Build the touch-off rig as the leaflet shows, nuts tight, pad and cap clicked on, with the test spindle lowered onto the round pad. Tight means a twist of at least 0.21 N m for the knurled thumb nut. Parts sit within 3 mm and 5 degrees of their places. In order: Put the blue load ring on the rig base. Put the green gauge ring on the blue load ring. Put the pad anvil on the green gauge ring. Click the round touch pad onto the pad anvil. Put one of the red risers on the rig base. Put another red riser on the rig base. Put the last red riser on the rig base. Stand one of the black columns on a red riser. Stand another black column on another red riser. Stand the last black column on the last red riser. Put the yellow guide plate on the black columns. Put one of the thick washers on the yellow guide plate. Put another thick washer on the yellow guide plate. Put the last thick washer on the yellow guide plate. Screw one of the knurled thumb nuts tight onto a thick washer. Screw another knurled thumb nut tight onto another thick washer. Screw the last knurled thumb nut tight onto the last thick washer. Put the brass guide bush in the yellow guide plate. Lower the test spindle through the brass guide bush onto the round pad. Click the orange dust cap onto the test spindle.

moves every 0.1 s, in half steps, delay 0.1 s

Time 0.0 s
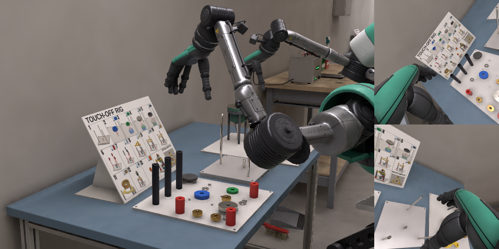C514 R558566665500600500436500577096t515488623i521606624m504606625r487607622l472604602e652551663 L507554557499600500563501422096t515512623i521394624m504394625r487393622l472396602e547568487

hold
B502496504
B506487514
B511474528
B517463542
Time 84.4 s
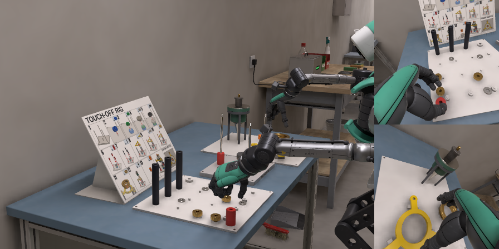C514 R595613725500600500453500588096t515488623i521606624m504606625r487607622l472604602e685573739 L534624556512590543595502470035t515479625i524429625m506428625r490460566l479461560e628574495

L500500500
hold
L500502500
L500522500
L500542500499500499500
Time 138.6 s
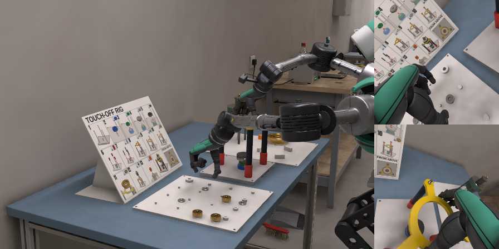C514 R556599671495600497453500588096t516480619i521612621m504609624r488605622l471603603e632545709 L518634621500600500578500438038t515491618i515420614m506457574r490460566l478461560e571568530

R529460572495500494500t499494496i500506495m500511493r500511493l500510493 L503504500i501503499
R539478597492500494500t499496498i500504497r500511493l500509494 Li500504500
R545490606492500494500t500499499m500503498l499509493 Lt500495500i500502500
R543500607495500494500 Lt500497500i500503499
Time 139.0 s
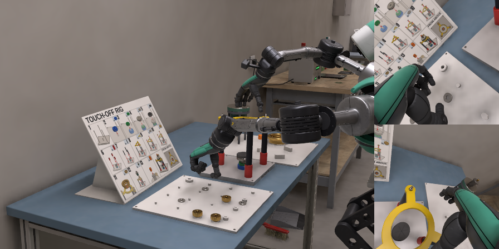C514 R561590683498600493453505588096t515475616i521619616m504619618r488617616l473609599e641543717 L518636621500600501579501438025t516482606i517427608m506457574r490460566l478461560e571569530

R544508605495500494500 Lt501490498i502509496m500500497r500500498l501499498
R542518603493500493500 Lt501498500i500500499m500499500r500500501l500499500
R542524603493500493500l500502498 Lt501496499i501503499m500500499r500500499l500500499
R542532603495500494500 Lt500503501i499495502m500500502r500500501l500500501
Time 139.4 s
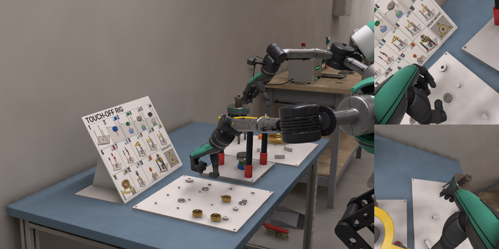C514 R570591705502599488453511588096t515475616i521619616m504620617r488620614l472615595e657547729 L518636621500600501579501438015t517475606i518434605m506457573r490460565l479461559e571569530

R542534603493500496500
R541536602493500496500
R541536602495502494500 Lt500501500
R542536600495502494500
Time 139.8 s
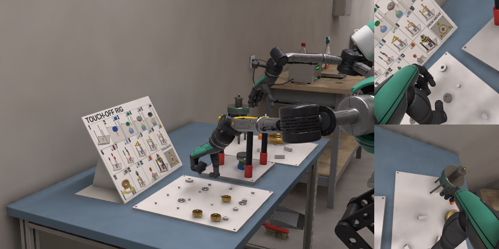C514 R579598726506598483453518587096t515475616i521619616m504620617r488620614l472615594e671554736 L518636621500600501578501438019t517477606i517429607m506457574r490460566l479461559e571569530

R542536600495500494500
R541536602493500496500
R541536602493500496500e535514505
R541536602495500494500e523510504
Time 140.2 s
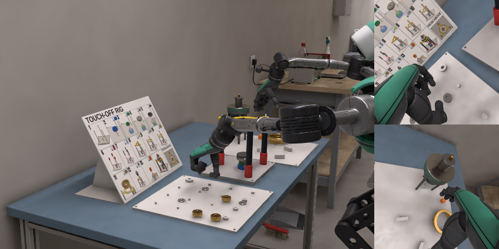C514 R587605744510597479454523586096t515475616i521619616m504620617r488620614l472615594e680559738 L518636621500600501578501438020t517477606i517429607m506457574r490460566l479461559e571569530

R541534599495500494500
R538532593496500496500
R534528583496500496500
R526522560497500497500
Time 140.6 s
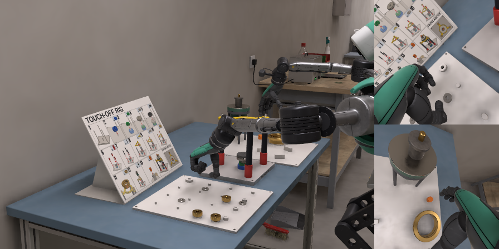C514 R596613764513595473455530584096t515475616i521619616m504620617r488620614l472615594e684562739 L518636621500600501579501438020t517477606i517429607m506457574r490460566l479461559e571569530

R516514537499502499500 L500500500
R507506519
R501500504500500500500
hold
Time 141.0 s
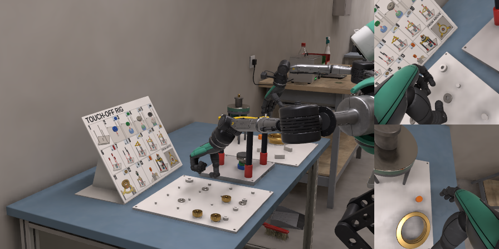C514 R600617776515595471456533584096t515475616i521619616m504620617r488620614l472615594e684563739 L518636621500600501578501438020t517477606i517429607m506457574r490460566l479461559e571569530

hold
L499518499
L499538499500498500500
L499548499
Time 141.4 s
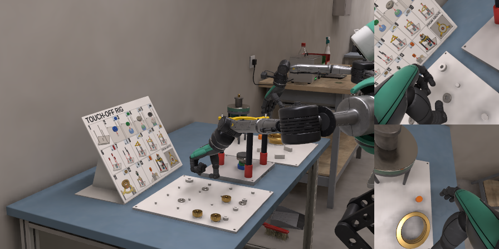C514 R601617776515594471456533584096t515475616i521619616m504620617r488620614l472615594e684563739 L518638621500600501579501438020t517477606i517429607m506457574r490460566l479461559e571569530

L499546499
L501538499
L501528499e497504506
L501514499e497498506
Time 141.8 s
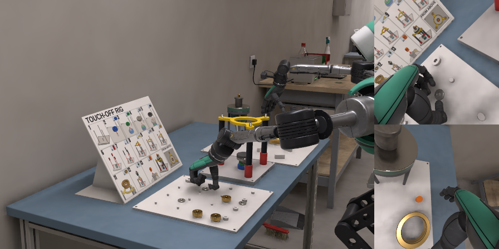C514 R600617776515595471456533584096t515475616i521619616m504620617r488620614l472615594e684563739 L518647621500600501579500439020t517477606i517429607m506457574r490460566l479461559e570572532

hold
hold
Lt500497500i500502500
Lt501495500i501505500
hold
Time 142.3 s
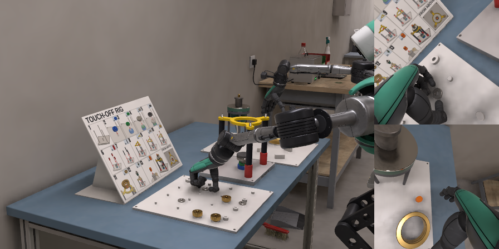C514 R600617776515595471456533584096t515475616i521619616m504620617r488620614l472615594e684563739 L518648621500600501579501439018t517476606i517430607m506457574r490460566l479461559e570572532

Li500505500
Li500505500
Lt500499500i500505500
Lt500498500i501505500
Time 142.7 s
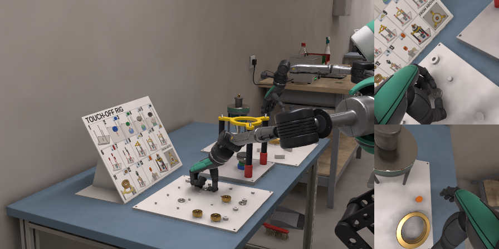C514 R600617776515595471456533584096t515475616i521619616m504620617r488620614l472615594e684563739 L518648621500600501579501439011t518472606i518436608m506457574r490460566l479461559e570572532

Lt499500500i500501500
L500500500t500498499i500502499m500500499r500500499l500500499
Lt500497498i500503498m500500497r500500497l500500497
Ll501500497
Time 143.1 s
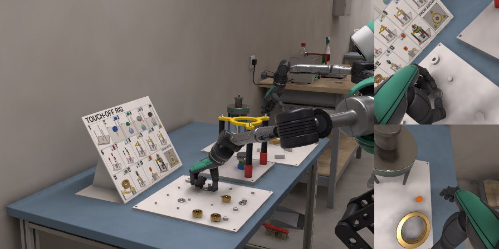C514 R600617776515595471456533584096t515475616i521619616m504620617r488620614l472615594e684563739 L518648621500600501579501439010t517472606i518437608m506457574r490460565l478461559e570572532

Lt501497499i501505499m500500497r500500497
Lt500497499m500500497r500500497l501499498
Lm500500497l500500498
hold
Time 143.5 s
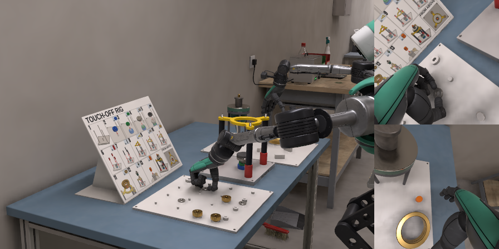C514 R600617776515595471456533584096t515475616i521619616m504620617r488620614l472615594e684563739 L518648621500600501579501439009t518471607i518437608m506457570r490460562l479460555e570572532

L500498500i501505498m500500497r500499498l500499498
L500474500
L500444500
L501412501t500496498i501506497m500499498r500499498l500499499
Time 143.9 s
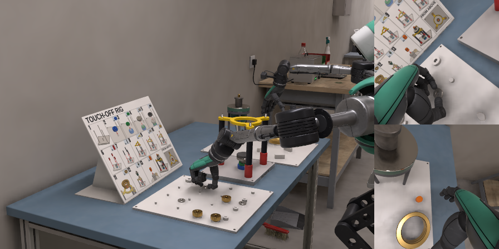C514 R600617776515594471456533584096t515475616i521619616m504620617r488620614l472615594e684563739 L518644621500600501579501439009t518471607i518437608m506457566r490459559l479459553e570572532

L501394501
L501388501
L503388503m500499498r500499498l500500498e504468496
L503386503e503466500
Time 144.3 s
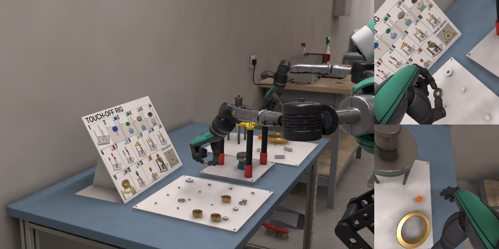C514 R601617776515595471456533584096t515475616i521619616m504620617r488620614l472615594e684563739 L518623621499600501579501439009t518471607i518437608m506456565r490458558l478458552e572567529

L504386504e501464504
L512390513
L526398528
L544420549
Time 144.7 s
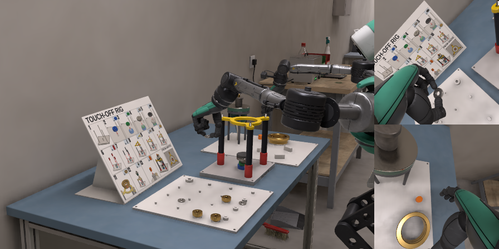C514 R600617776515595471456533584096t515475616i521619616m504620617r488620614l472615594e684563739 L520600623499600501579501439010t518471607i518437608m506455563r490457556l478458551e573560529

L559444568
L568470578e481466550
L574486581
L577494582
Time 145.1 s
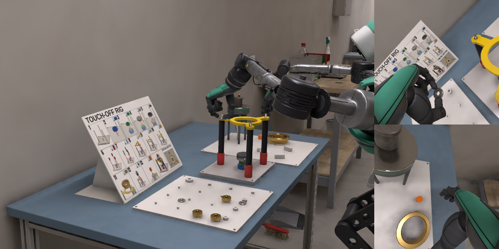C514 R600617776515594471456533584096t515475616i521619616m504620617r488620614l472615594e684563739 L533590637499600500579501439010t518471607i518437608m506455563r490457556l478458551e569554537

L577494584
L575496583
L575498583e489472579
L575496583e495470585
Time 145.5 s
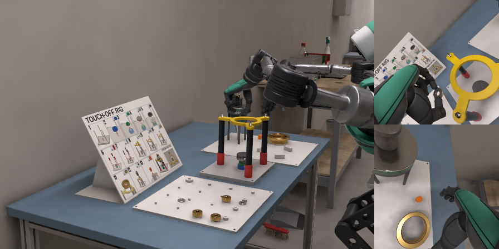C514 R600617776515595471456533584096t515475616i521619616m504620617r488620614l472615594e684563739 L549589654499600500579500439010t518471607i518437608m506455563r490457556l478458551e566549551

L575494583e500470588
L577494584
L575496583
L570502577
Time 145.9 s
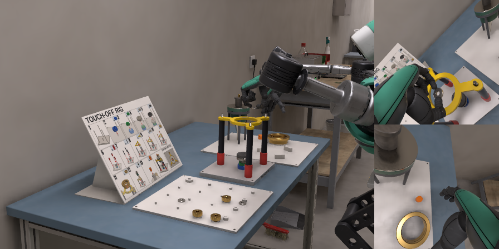C514 R600617776515595471456533584096t515475616i521619616m504620617r488620614l472615594e684563739 L565589671499600500579500439010t518471607i518437608m506455563r490457556l478458551e566543569

L562510568e516492578
L540520545e511500553
L518528519e502508523
L503520503e498506504
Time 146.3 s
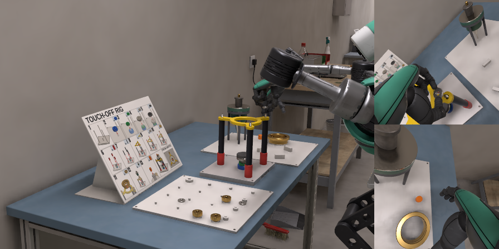C514 R601617776515594471456533584096t515475616i521619616m504620617r488620614l472615594e684564739 L576592683499600499579500439010t518471607i518437608m506455563r490457556l478458551e569541586

L500508497
hold
hold
hold
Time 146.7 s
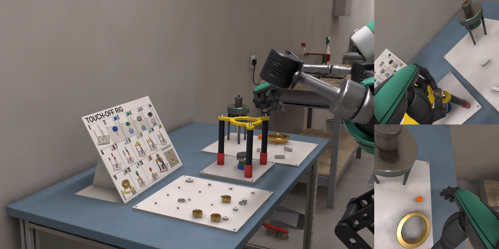C514 R600617776515595471456533584096t515475616i521619616m504620617r488620614l472615594e684563739 L576594683499600500579500439010t518471607i518437608m506455563r490457556l478458551e568542586

L500504500
L499508499
L499512499
L500512500
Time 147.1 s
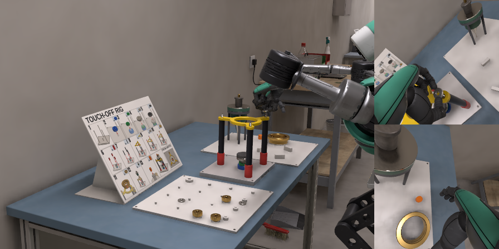C514 R600617776515595471456533584096t515475616i521619616m504620617r488620614l472615594e684564739 L576595683499600500579500439010t518471607i518437608m506455563r490457556l478458551e568543586

L503512500
L501512499
L500512500
L500512500
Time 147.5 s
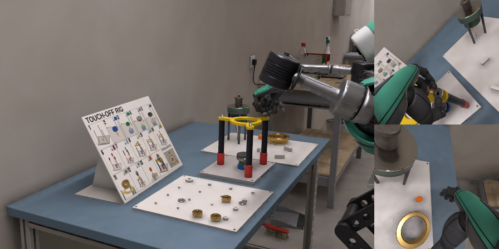C514 R600617776515595471456533584096t515475616i521619616m504620617r488620614l472615594e684563739 L576597683499600500579500439010t518471607i518437608m506455563r490457556l478458551e568544586

L500510500
L500510500
hold
hold
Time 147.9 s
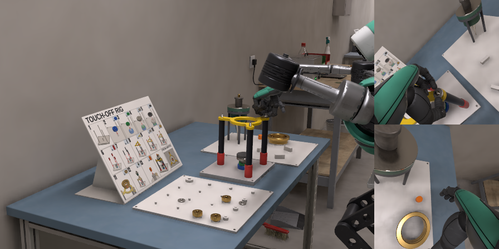C514 R600617776515595471456533584096t515475616i521619616m504620617r488620614l472615594e684564739 L576600683499600500579501439010t518471607i518437608m506455563r490457556l478458551e567545587

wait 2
L500502500t500497498i500504498
Lt500499500i500501500
Lt500501500i500499500
L500500500t500502500i500498500
